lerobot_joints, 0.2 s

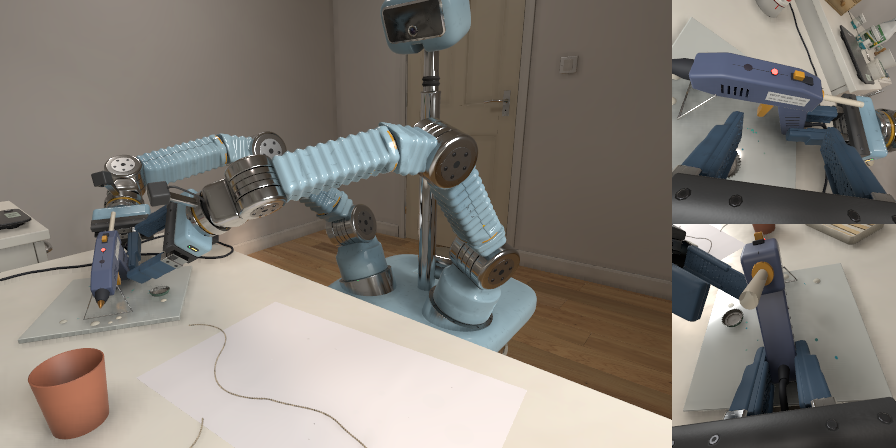R joints -5 38 -15 60 46 66 95, 707 -148 782, 39 73 -56, 88 -47 0, 25. L joints -19 38 -1 69 39 37 152, 694 -68 824, 48 -75 -46, -47 -66 59, 78. Torso joints 250. Camera 912 575 1033, -68 -68 -28, -70 72 -4
{"right_j1.pos": -5.2, "right_j2.pos": 38.5, "right_j3.pos": -15.3, "right_j4.pos": 59.8, "right_j5.pos": 46.3, "right_j6.pos": 65.9, "right_j7.pos": 94.8, "right_grip.pos": 26, "left_j1.pos": -19.4, "left_j2.pos": 38.2, "left_j3.pos": -0.9, "left_j4.pos": 69.0, "left_j5.pos": 38.8, "left_j6.pos": 36.7, "left_j7.pos": 152.3, "left_grip.pos": 83, "t1.pos": 250.5}

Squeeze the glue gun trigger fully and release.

{"right_j1.pos": -5.1, "right_j2.pos": 38.4, "right_j3.pos": -15.2, "right_j4.pos": 59.9, "right_j5.pos": 46.5, "right_j6.pos": 65.9, "right_j7.pos": 94.7, "right_grip.pos": 0, "left_j1.pos": -19.4, "left_j2.pos": 38.2, "left_j3.pos": -0.9, "left_j4.pos": 69.0, "left_j5.pos": 38.9, "left_j6.pos": 36.6, "left_j7.pos": 152.2, "left_grip.pos": 83, "t1.pos": 250.5}
